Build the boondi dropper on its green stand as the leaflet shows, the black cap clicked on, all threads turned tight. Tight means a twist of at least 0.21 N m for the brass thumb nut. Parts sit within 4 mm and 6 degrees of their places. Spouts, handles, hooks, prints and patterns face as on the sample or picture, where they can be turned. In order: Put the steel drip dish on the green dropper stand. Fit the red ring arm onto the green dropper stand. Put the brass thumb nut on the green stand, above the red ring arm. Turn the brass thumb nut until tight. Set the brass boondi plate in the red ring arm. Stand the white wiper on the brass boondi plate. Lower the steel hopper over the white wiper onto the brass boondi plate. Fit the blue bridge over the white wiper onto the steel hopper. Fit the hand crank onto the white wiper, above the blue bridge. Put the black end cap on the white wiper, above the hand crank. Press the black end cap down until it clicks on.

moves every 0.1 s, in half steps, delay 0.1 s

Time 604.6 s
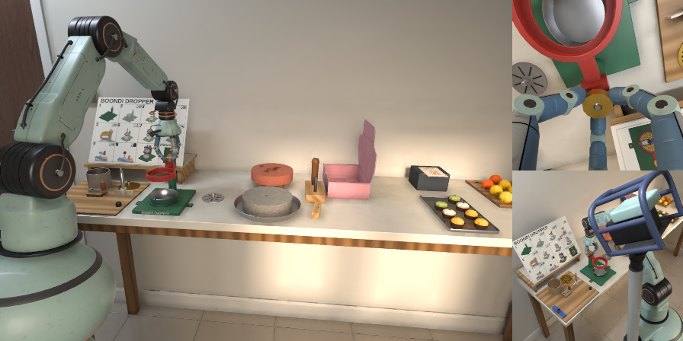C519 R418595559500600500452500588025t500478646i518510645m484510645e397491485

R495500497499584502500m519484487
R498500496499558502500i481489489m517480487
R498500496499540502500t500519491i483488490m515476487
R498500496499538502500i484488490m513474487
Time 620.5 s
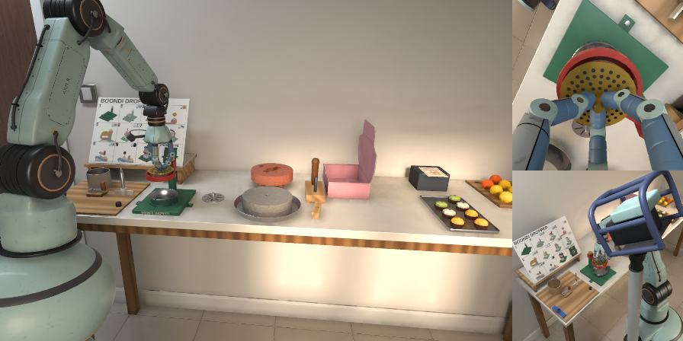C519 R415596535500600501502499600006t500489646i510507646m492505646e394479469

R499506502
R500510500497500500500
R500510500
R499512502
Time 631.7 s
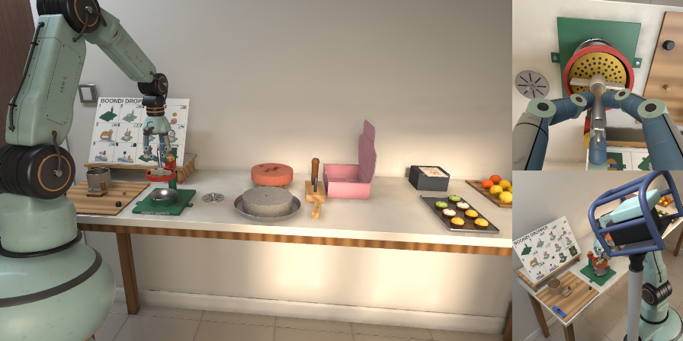C519 R415588536500600500415500553008t500488646i511507646m491505645e392478466

hold
R500502500500496500500t499520488i475482480m523490484
R500502500500492500500
R500502500500492500500
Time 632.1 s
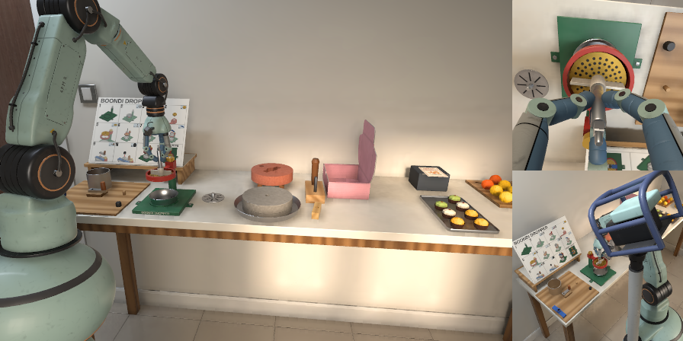C519 R415588536500600500414500551008t500488646i511507646m491505645e392478466

R500502500500494500500
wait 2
Rt499515492i481486486m518492489
Rt500505497i493495496m506497497
Rt500499500i501500500m499500500
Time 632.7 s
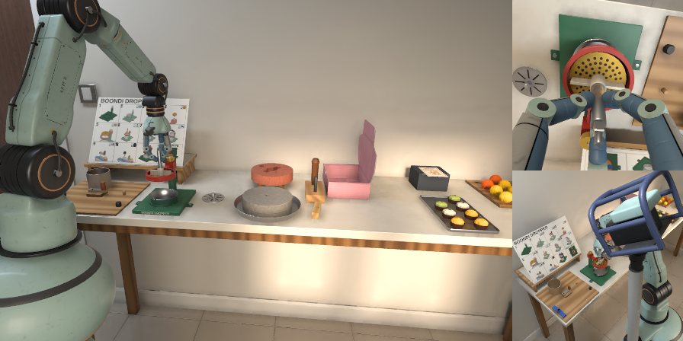C519 R415588536500600500412500548008t500488646i511507646m491505645e392478466

Rt500497500i503501500m498502500
Rt500495500i504502500m496503500
Rt500490500i508504500m491506500
hold
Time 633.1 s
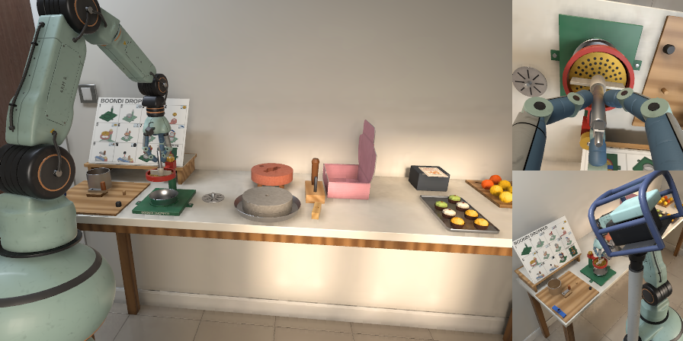C519 R415588536500600500412500548014t500485646i513509646m488507646e392478466

Rt500495501m494503501
R500496500t500495500i506503500m494503501
R500478500t500484500i515508500m485508501
R499454502t500473500i524513500m476514500
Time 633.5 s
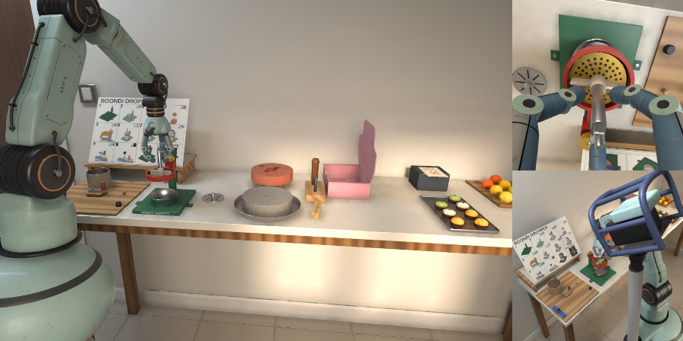C519 R415588536500600500412500548032t500476647i521512646m480512646e392478466

R496428502t500466500i530517500m470517500
R487414505499498502500
R457430519499492502500
R431462534500486500500
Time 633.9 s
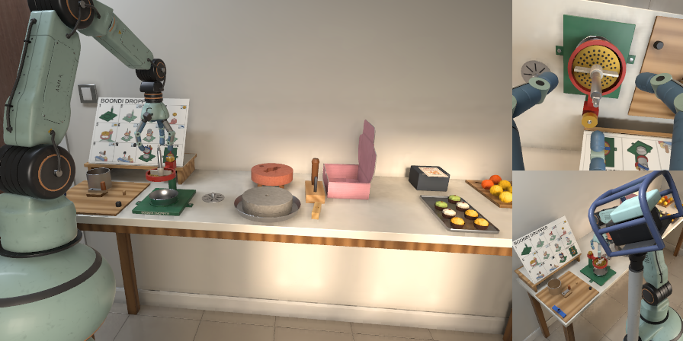C519 R414574536499600500412499548098t500442647i549528647m451528647e390475460

R418502542500484500500
R413530543500484500500m499501500
R413542543500484500500
R413544543500484500500
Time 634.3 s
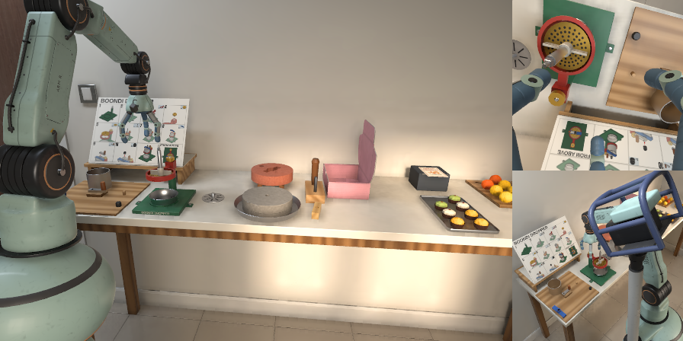C519 R397572545500600500408500538108t500438646i554531646m447530647e387476465

R411546542500484503500
R414544541500484503500
R414544541502484501500
R414544541502484501500
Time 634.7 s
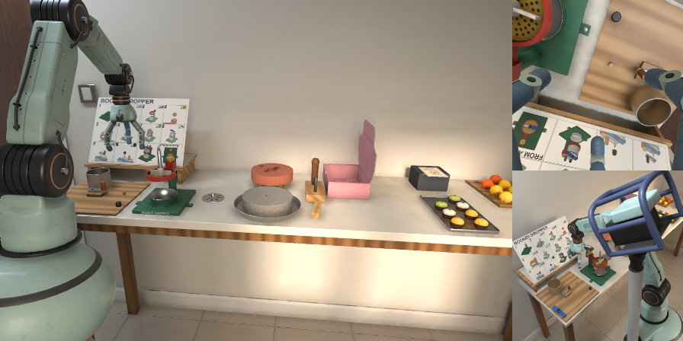C519 R378582554500600499404500526108t500438646i554531646m446531647e381482475

R414544541502484501500
R413546543502484501500
R414544541502484501500
R414544541502484501500
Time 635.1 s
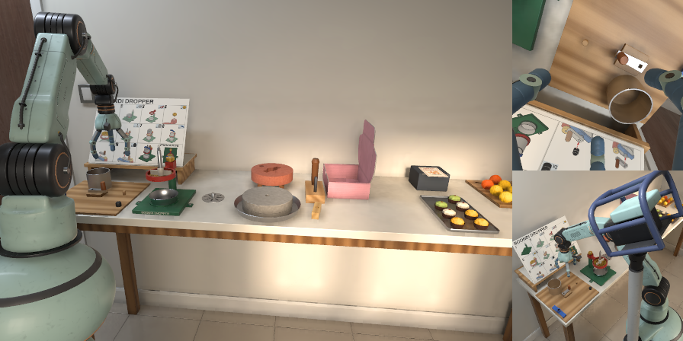C519 R359592563500600500401500514108t500438646i554531646m446531647e374490487

R416544541502484501500
R430544536502488501500
R455544522500492500500
R481540509
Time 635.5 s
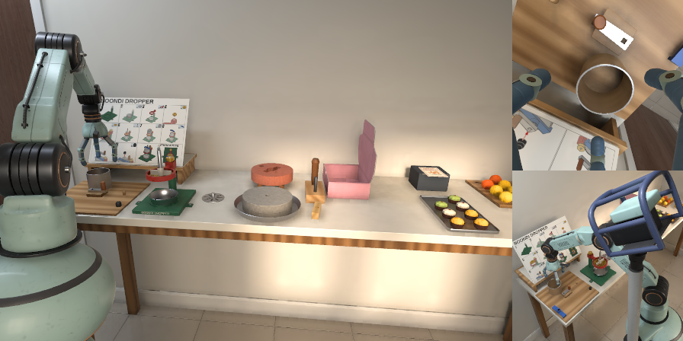C519 R342601572500600500400500503108t500438646i554531646m446531647e365502496

R496524502
R500508500502500501500
hold
hold
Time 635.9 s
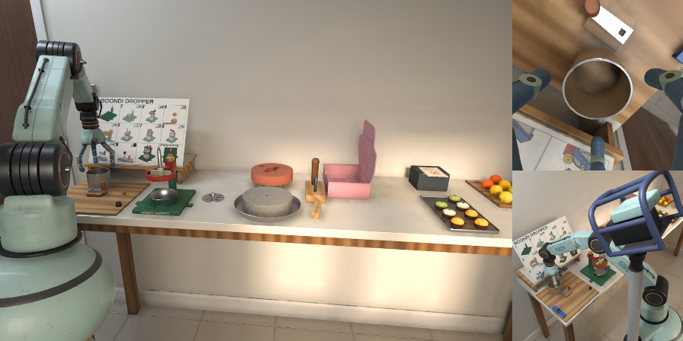C519 R339607573500600500400500502108t500438646i554531646m446531647e363505499

R500514500
R500528500
R500536500
R500538500
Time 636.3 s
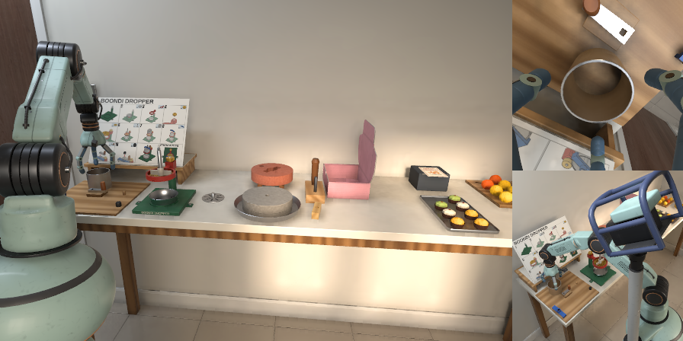C519 R339610573500600500400500502108t500438646i554531646m446531647e363506500

R500534500
R500526500
R500514500
hold
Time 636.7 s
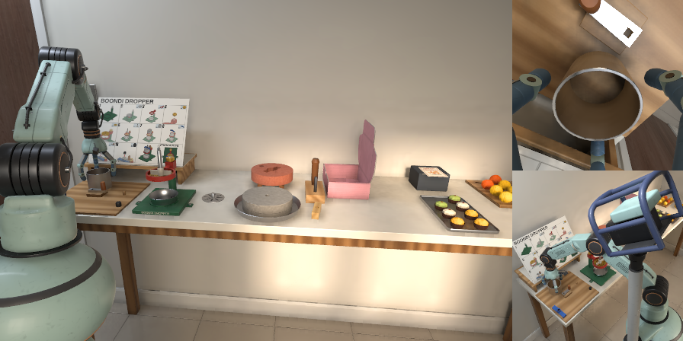C519 R339617573500600500400500502108t500438646i554531646m446531647e362509502

hold
R500500500t500507500i495497500m505497500
Rt500513500i489494500m510494500
Ri489494500m510494500
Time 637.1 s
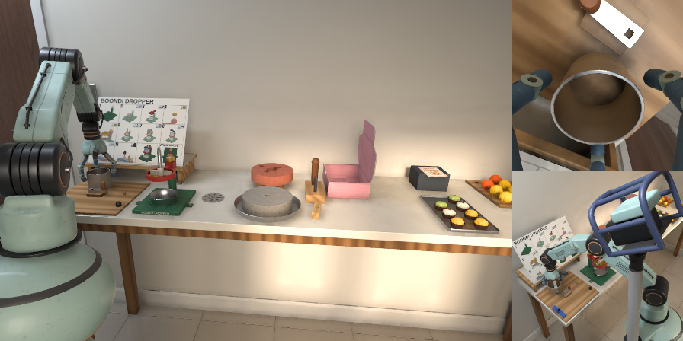C519 R339617573500600500400500502103t500442646i552530646m449530647e362510502

Ri489494500m510494500
Rt500492500i500499500m504498500
Rt500493500i499499500m501500500
Rt500501500i490494499m509495499
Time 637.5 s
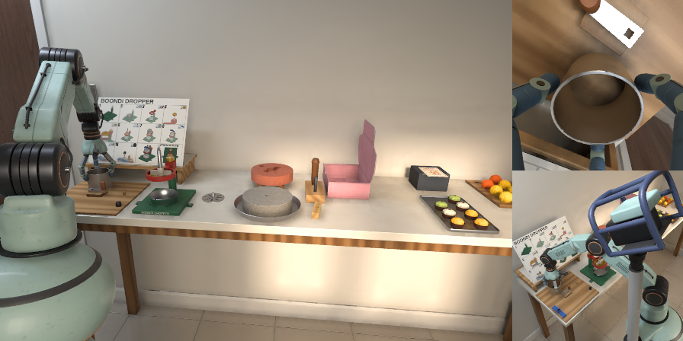C519 R339617573500600500400500502089t500445647i545525647m456525647e362510502

Rt500513500i481490498m518490497
Rt500517499i477487495m523487495
hold
hold
hold
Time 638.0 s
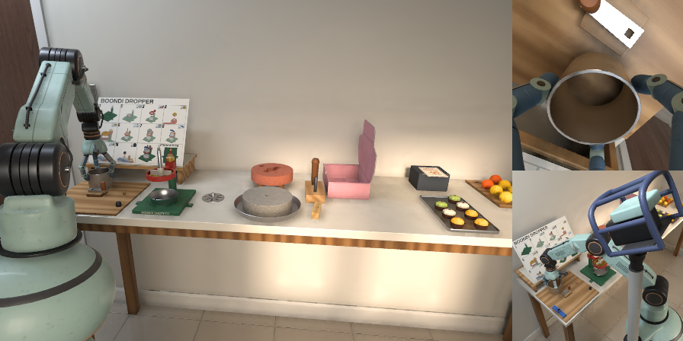C519 R339617573500600500400500502083t500447647i542523646m458523647e362510502

R500478500
R504454498
R523434489
R542426479
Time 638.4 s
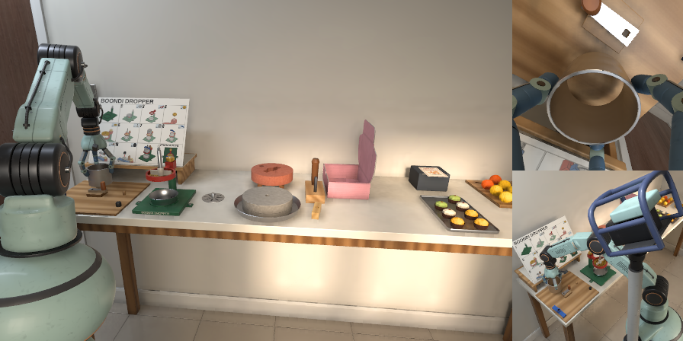C519 R340611573500600500400500502083t500447647i541523646m458523647e363507500

R561426470
R570436464
R576438463
R578438463
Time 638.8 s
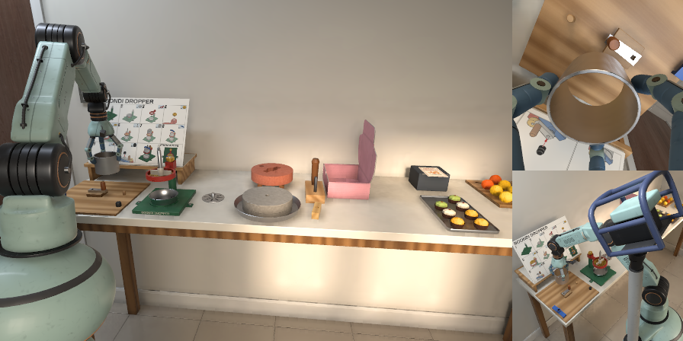C519 R353596566499600501400499502083t500447647i542523646m458523647e370495491

R577440462
R577440462
R578438463
R576440463
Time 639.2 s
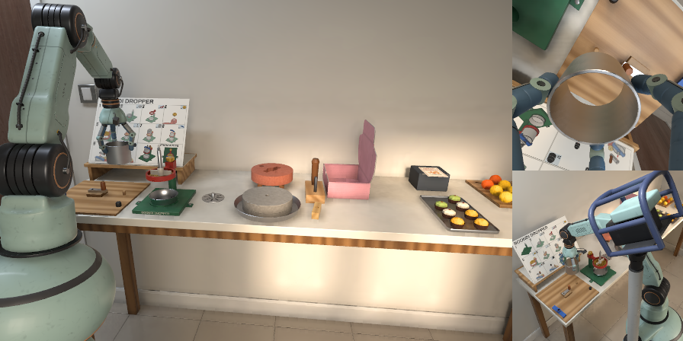C519 R370583558499600501400499502083t500447647i541523646m458523647e378485480

R576440463
R576440463
R576440463
R577438462i479490496m522490495
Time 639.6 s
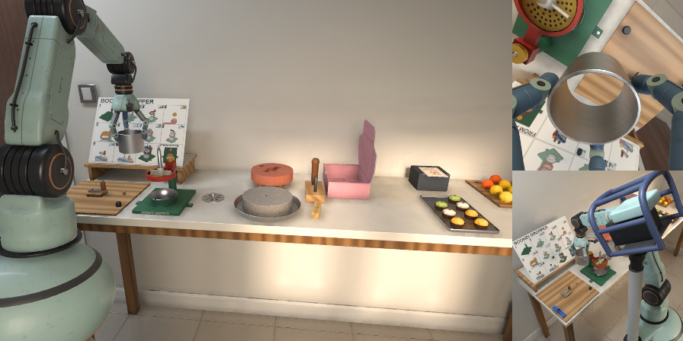C519 R387570549499600501400499502083t500447647i542523646m458523647e383478468

R577440462
R580446461
R582468461
R578498463
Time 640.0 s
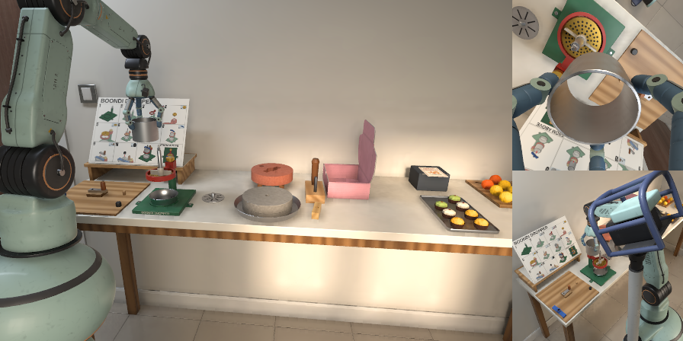C519 R404558541499600501400499502083t500447647i541523646m459523647e387474458

R556542474
R531580488
R510598497
R503592500
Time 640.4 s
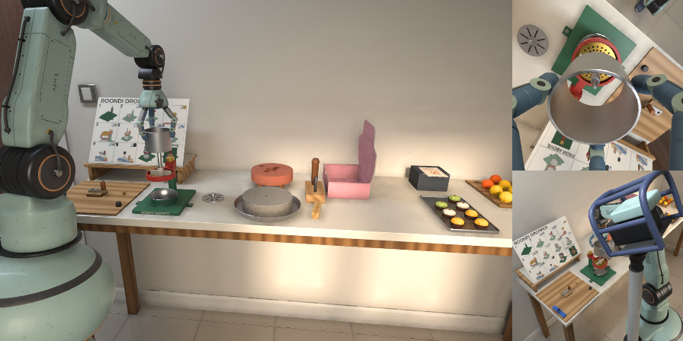C519 R414569536499600500400499502083t500447647i541523646m459523647e389474457

R500570500
R498548499
R498524499
R500506500
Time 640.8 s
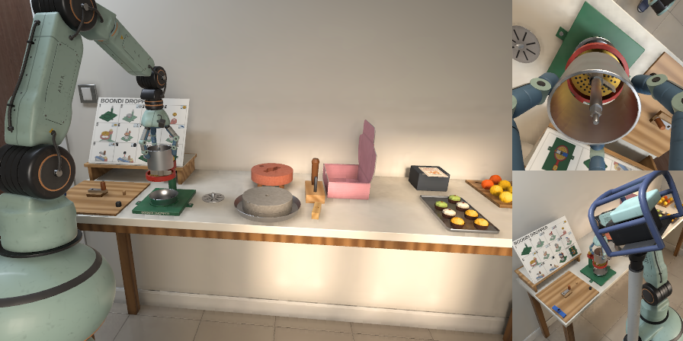C519 R414583535500600500400500502083t500447647i541523646m459523647e391476463

hold
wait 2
R498504499
R498508499
R498510499
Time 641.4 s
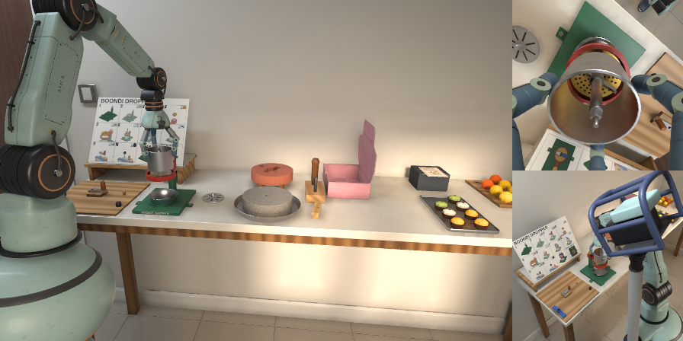C519 R414584535500600500400500502083t500447647i541523646m459523647e391476464

R497510500501500498500
R497510500
R498510499
R500510497
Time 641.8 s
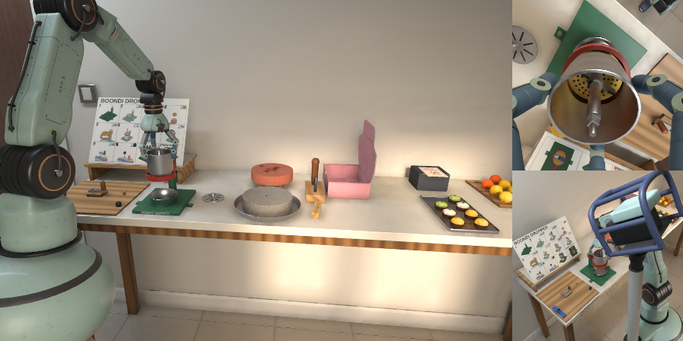C519 R414586535501600501400501502083t500447647i541523646m459523647e391477464

R498512499
R500512500
R500510500
R500510500
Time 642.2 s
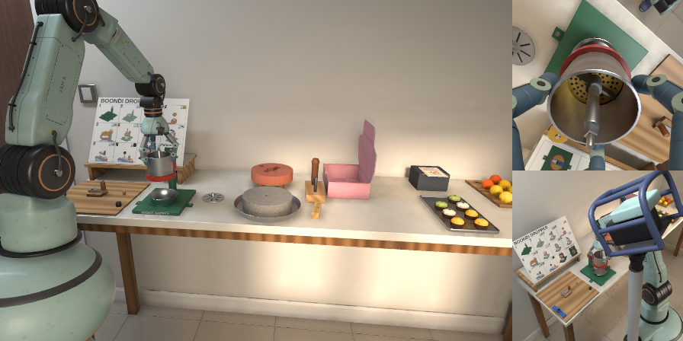C519 R414589535501600501400501502083t500447647i541523646m459523647e392477465

R500508500
hold
hold
R500502500t500510499i484492497m517493497
Rt500503500i494497500m506498500
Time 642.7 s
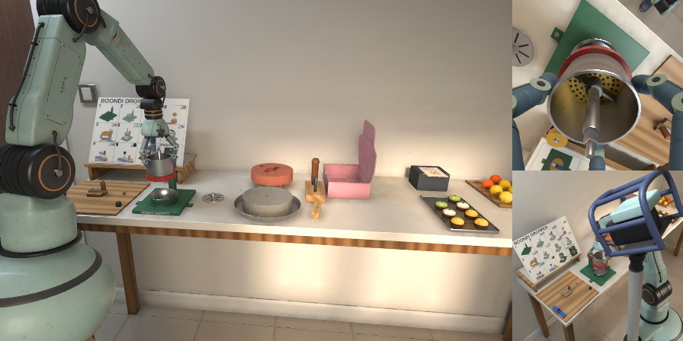C519 R414590535501600500400501502083t500447647i542523646m459523647e392478466

Rt500499500i501501500m499500500
Rt500497500i503502500m497501500
Rt500495500i504502500m496502500
Rt500491500i510506500m489507500
Rt500495500i508505500m491506500
Rt500499500m495504500
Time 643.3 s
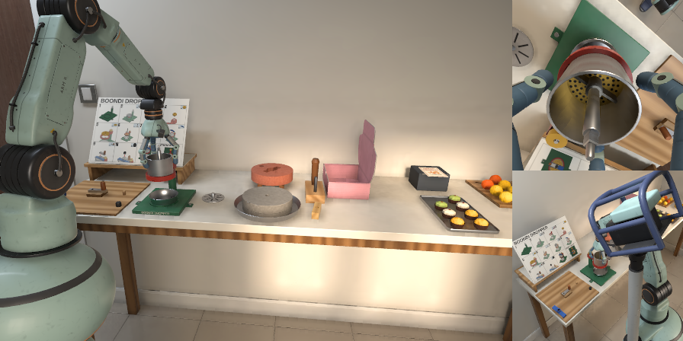C519 R414590535501600500400501502100t500439647i549527647m451528647e392478466

Rt500502500
hold
R500496500
R500478500
R500456500
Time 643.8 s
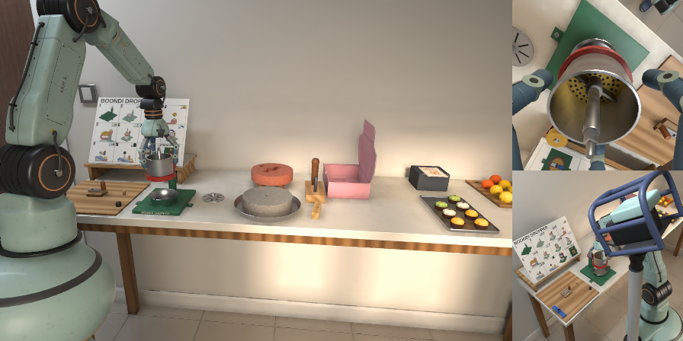C519 R414590535500600500400500502104t500440647i552530646m448530647e392478466

R496430499
R486412500
R460420501500498500500
R433446501500496500500t500506500i494497500m504497500
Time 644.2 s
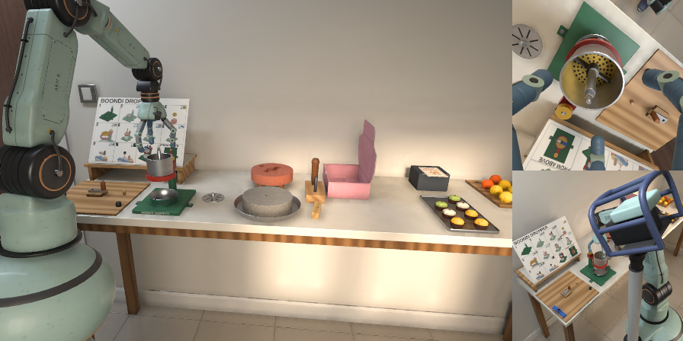C519 R411574535501600501400501502104t500440647i552530646m448530647e389474460

R413484501500494500500t500512500i489494500m510494500
R404516503499494502500t500511500i489494500
R403538504499494502500t500507500i489494500m510495500
R406546504499494502500t500504500i489494500m510494500
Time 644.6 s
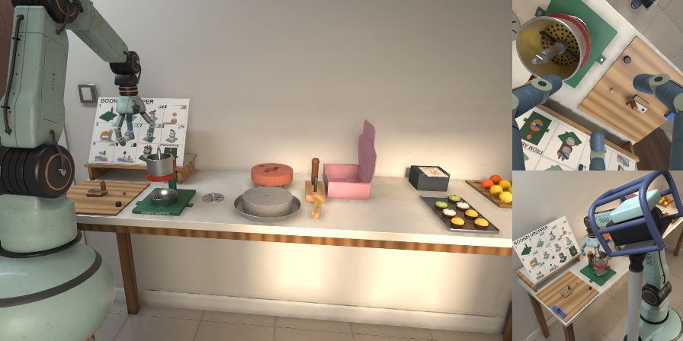C519 R392572536501600501400501498083t500451647i542524646m456525647e385473456

R406548501499494502500t500503500i490494500m510494500
R406546501500494500500t500511500i490494500m511494500
R406548501502494501500t500512500i490494500m511494500
R404548503500494503500t500512500i496498500m506497500
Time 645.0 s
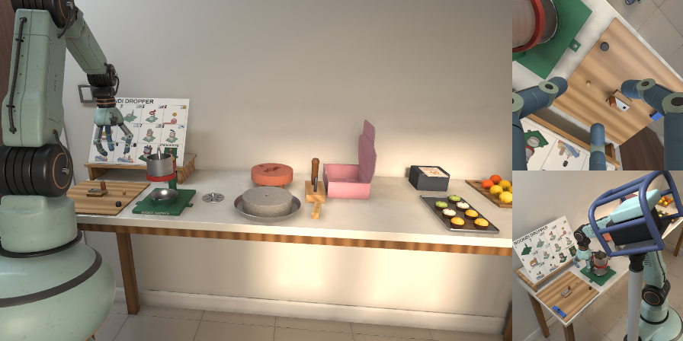C519 R372582537501600500400501493060t500459647i531517647m468518647e381474461

R406546504500494503500t500511500i496498500m505497500
R406546504500494503500t500506500i497499500m503498500
R407546502499494502500t500501499i498499499m502499499
R406546501500494500500t500505498i493496498m508495497
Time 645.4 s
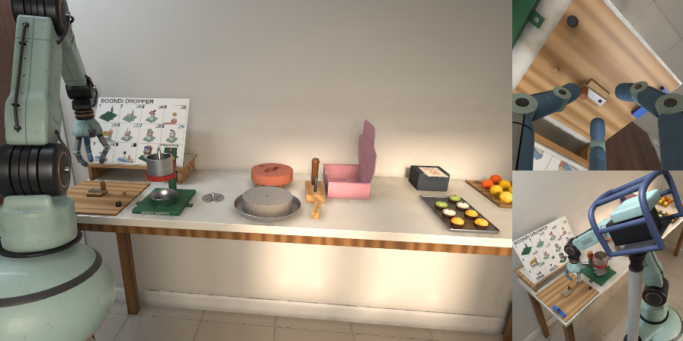C519 R351592537501600500401501489043t500470647i525515647m474515647e374478469

R404546503502494501500t500501500i499500500m501499500
R407546502500496503500t500505499i495497499m505497499
R407546502500496503500t500508498i491495497m509495497
R409546504500494503500t500499501i502501501m498501501
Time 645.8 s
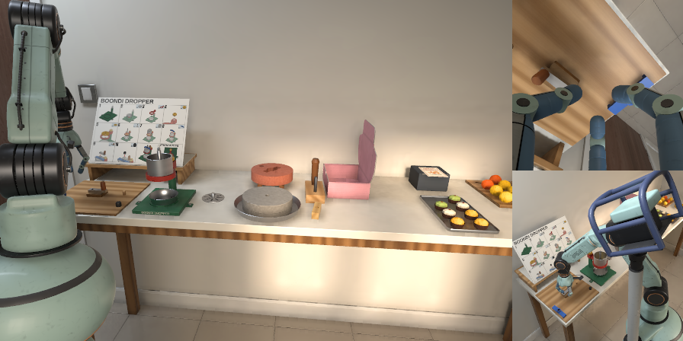C519 R331602538501600500401501485034t500474646i521513645m479512646e364484477

R414546503500494503500
R423548501500494500500m493504502
R450546501
R480538500
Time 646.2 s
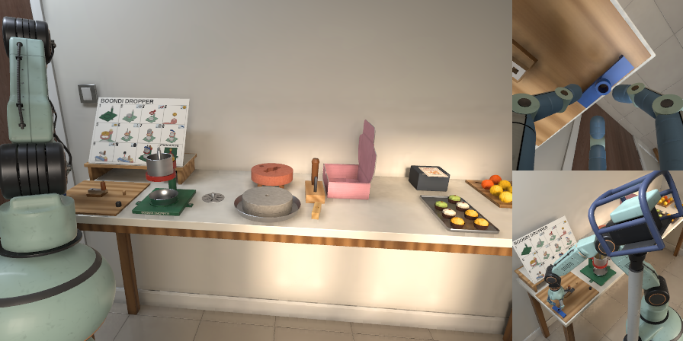C519 R313613539501600500402501481039t500472647i523514646m477513647e353493484

R497522500
hold
hold
hold
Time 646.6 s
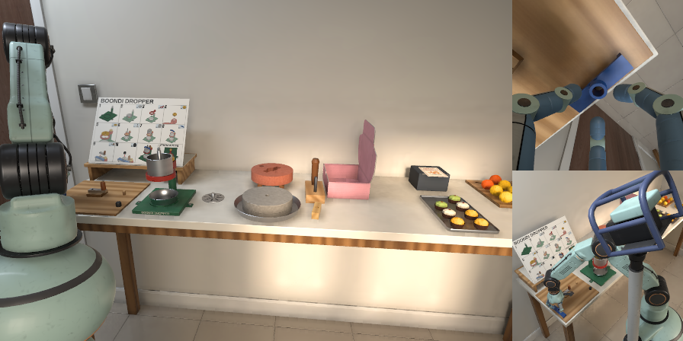C519 R312617539500600500402500481040t500472647i524514647m476514646e350496486

R500516500
R497532500
R497538500
R499532502
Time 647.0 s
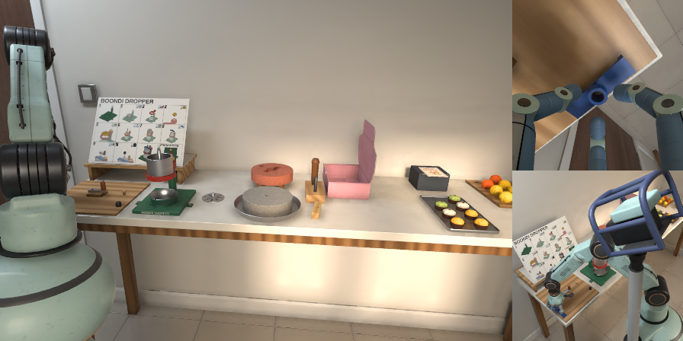C519 R312621539500600500402500480040t500472647i524514647m476514646e349498487

R500520500
hold
hold
Rt500507499i496497500m505497500
Rt500513499i491494500m510494500
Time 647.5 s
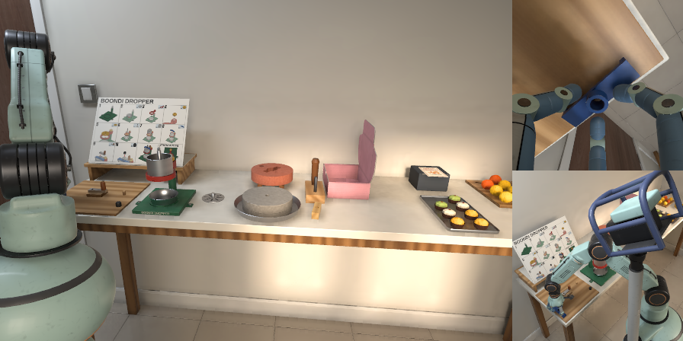C519 R312624539500600500402500481040t500472647i523514646m476514646e348500489

Rt500512500i490494500m510494500
Rt500511500i490495500m511494500
Rt500502499i500500499m503497498
Rt500507496i495497497m508493494
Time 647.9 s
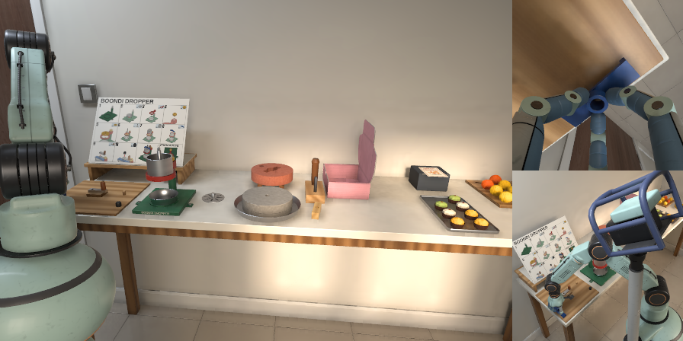C519 R312624539500600500402500481022t500482648i516509647m483511648e348500489

Rt500511493i489493493m514489490
Rt500513493i487492493m515488490
Rm513487491
Rm512486491
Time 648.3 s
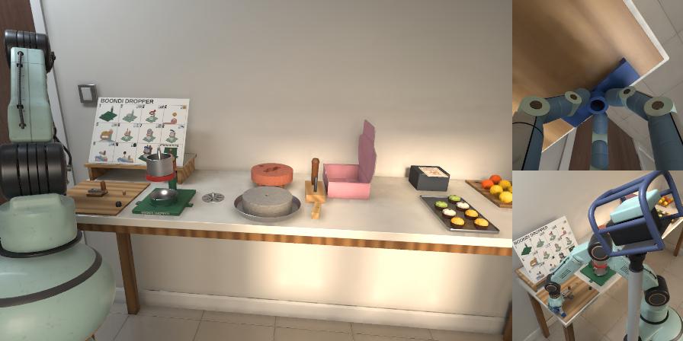C519 R312625539500600500402500480020t500483646i515509645m486512646e348500489

Ri489493494
Rm511485491
hold
R500496500
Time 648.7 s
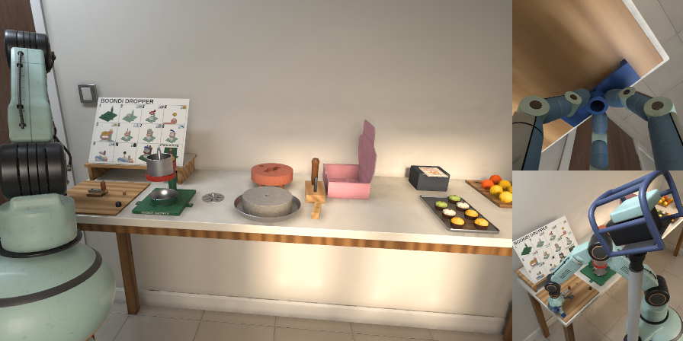C519 R312625539500600500402500480019t500483646i514509645m485511646e348500489

R500478500
R503456500500502500500i492491495m513487491
R511428498500506500500
R523412499500510500500t500512494i494491495
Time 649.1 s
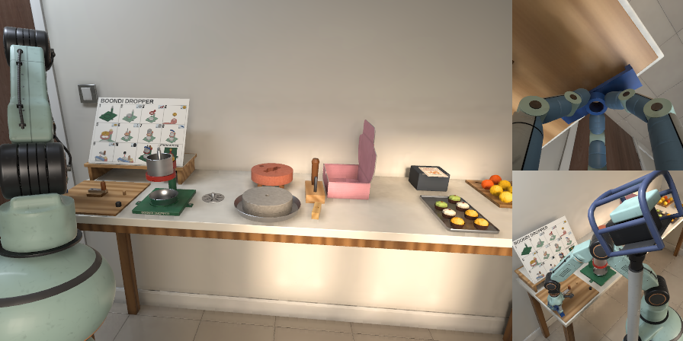C519 R312620539500600500402500481019t500482646i512510645m484509646e350497487

R542412500500518500500
R560422499500526500500i493491495m512491492
R573436498500532500500
R577454499498534499500
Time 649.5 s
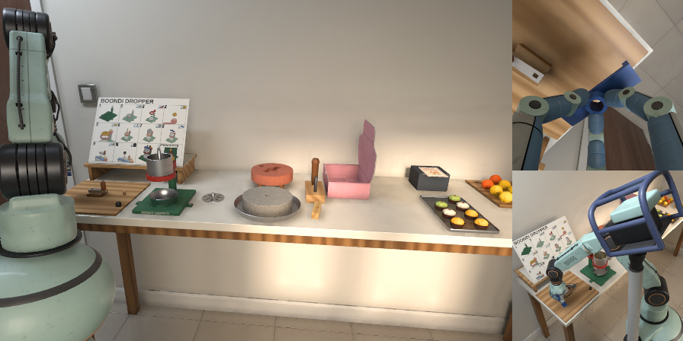C519 R320602539500600501400500494018t500482646i514508645m485507645e358487479

R579464500498536499500m510491494
R579466500500536500500
R582464499500536500500
R583466498498536499500
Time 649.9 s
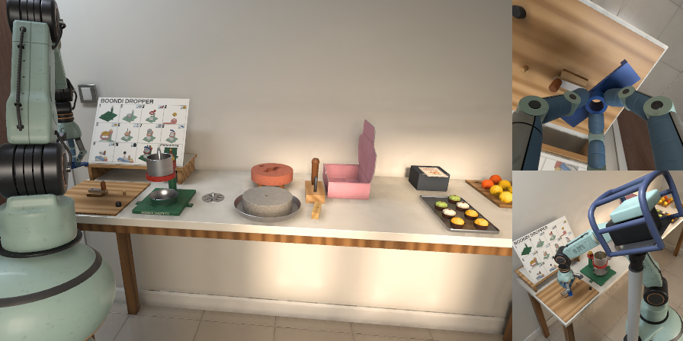C519 R337593538500600501402499520018t500482646i515508645m485507645e368481472

R580466498498536499500
R580466498500536500500
R580466498501534498500
R578466497500534497500t500514493i492491495
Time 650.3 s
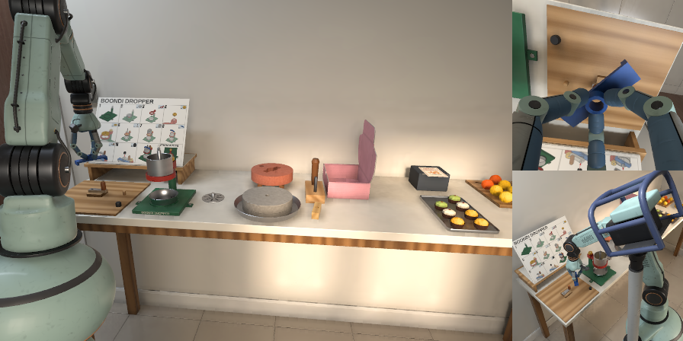C519 R355585538499600501411499546018t500482646i515508645m485507645e375477466

R579466500498536499500
R579466500498536499500
R580468498498536499500
R580466498501536498500
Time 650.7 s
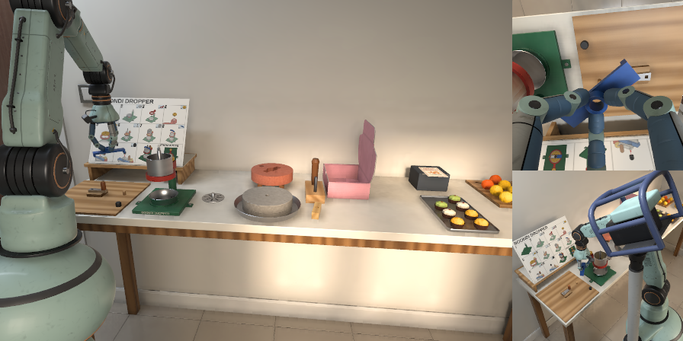C519 R372578537500600500426500568018t500482646i515507645m485507645e381474460

R579466500501536498500
R579466500498536499500
R580466498498536499500
R579466500501534498500i492491495m509492495
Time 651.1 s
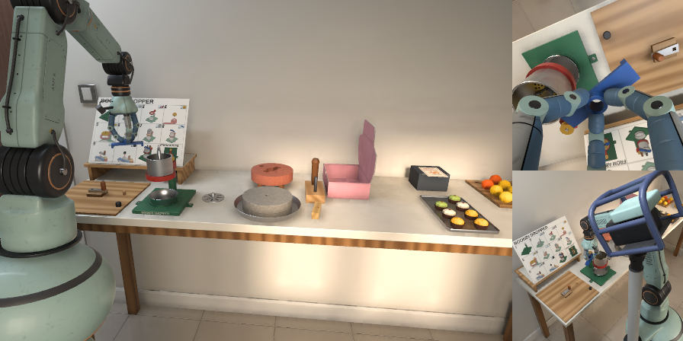C519 R390570537500600500448500585018t500482646i515507645m485507645e384473457

R577468499501534498500
R578470497498534499500
R572492500498532499500
R559516500500526500500
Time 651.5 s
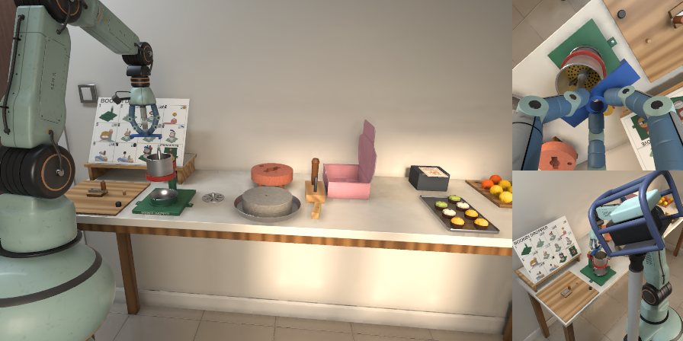C519 R407563536500600500471500596018t500482646i515507645m485507645e387473456

R534530500501516498500
R510534500
R498524499
R498510499
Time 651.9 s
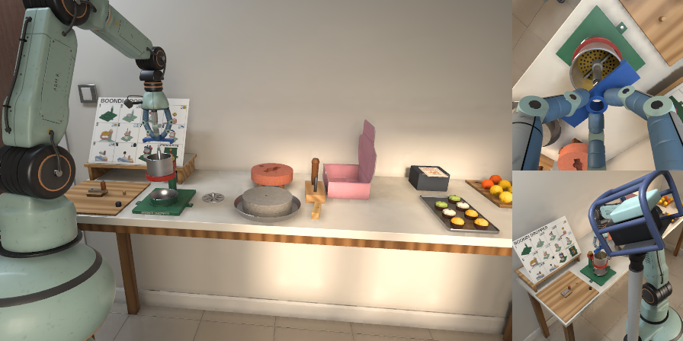C519 R415569536500600500484500599018t500482646i515507645m485507645e390474458

Ri493490495
hold
hold
R499504502
